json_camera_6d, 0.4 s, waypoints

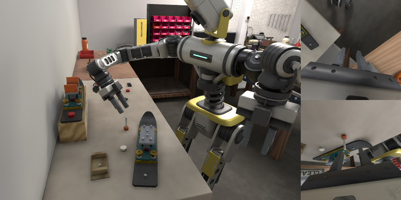R -120 35 902, 53 83 19, 30 -39 87, 46. L 255 109 494, -3 90 43, 75 31 -59, 34. Base. Camera 514, 3 -91 -42
{"right": {"position": [-0.120, 0.035, 0.902], "rotation": [-0.795, 0.403, 0.454, 0.299, -0.391, 0.871], "gripper": 0.046}, "left": {"position": [0.255, 0.109, 0.494], "rotation": [0.664, -0.304, 0.684, 0.748, 0.305, -0.590], "gripper": 0.034}, "base": [0.000, 0.000, 0.000]}

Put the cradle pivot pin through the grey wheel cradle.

{"right": {"position": [-0.136, 0.079, 0.934], "rotation": [-0.361, 0.596, 0.717, 0.769, -0.246, 0.591], "gripper": 0.046}, "left": {"position": [0.255, 0.108, 0.494], "rotation": [0.669, -0.299, 0.680, 0.742, 0.305, -0.597], "gripper": 0.034}, "base": [0.000, 0.000, 0.001]}
